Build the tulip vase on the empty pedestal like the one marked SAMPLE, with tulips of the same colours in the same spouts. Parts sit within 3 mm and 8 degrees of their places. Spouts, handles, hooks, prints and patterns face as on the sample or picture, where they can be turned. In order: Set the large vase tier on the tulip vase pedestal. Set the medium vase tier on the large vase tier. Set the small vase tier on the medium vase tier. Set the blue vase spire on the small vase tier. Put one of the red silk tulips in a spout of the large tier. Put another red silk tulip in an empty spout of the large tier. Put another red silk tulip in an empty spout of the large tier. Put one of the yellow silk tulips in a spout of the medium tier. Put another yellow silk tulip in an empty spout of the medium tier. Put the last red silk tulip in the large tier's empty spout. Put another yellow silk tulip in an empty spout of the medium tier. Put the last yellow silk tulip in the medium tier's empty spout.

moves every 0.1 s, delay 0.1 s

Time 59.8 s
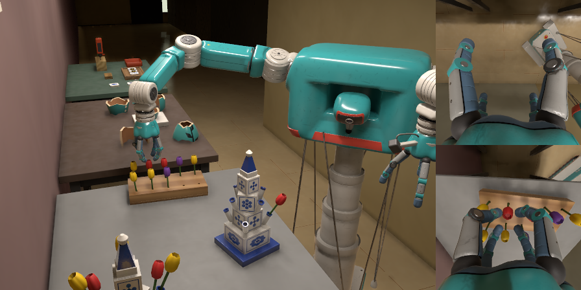C524 R443644547500600500591500458030t500478623i522500623m500522623r479500623e473568610 L607609441500600500411500545126t500573623i573500623m500427623r427500623e676564463

R500514501t500505500i495500500m500494500r506500500
R500506501t500505500i495500500m500494500r506500500
Rt500505500i495500500m500494499r506500499
Rt500505500i495500500m500494499r506500499
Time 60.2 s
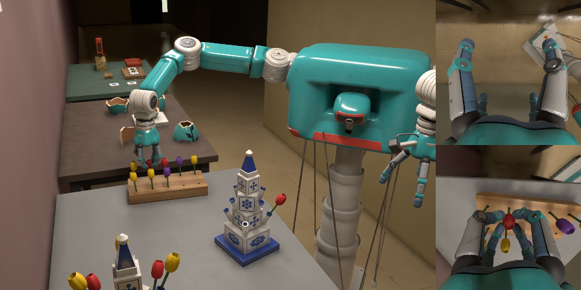C524 R443648547500600500591500458019t500484624i517500624m500516624r485500624e473569609 L607609441500600500411500545126t500573623i573500623m500427623r427500623e676564463

Rt500501499i498500499m500498499r502500499
Rt500503498i495500497m500494497r505500497
hold
R501495500m500495498
R501490500r504500499
R501483500
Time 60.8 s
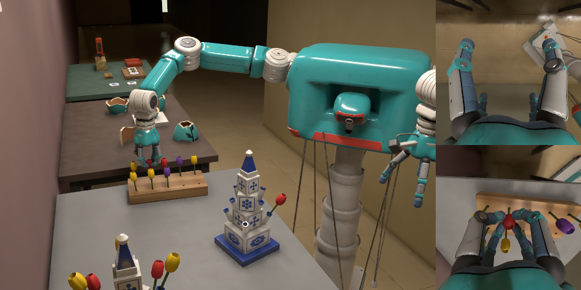C524 R443647547500600500591500458017t500484623i516500623m500515623r486500623e473569609 L607609441500600500411500545126t500573623i573500623m500427623r427500623e676564463

R502475499
R507464491499500498500
R513457483499500496500
R517454476499500494500
